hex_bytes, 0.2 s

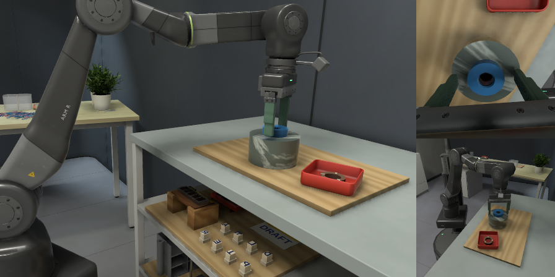R 162 177 755, 0 100 0, -49 0 -87, 90. Base. Camera 1154, 1 27 96, 100 -3 0

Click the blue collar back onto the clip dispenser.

7E98006D78008008002E8800800800
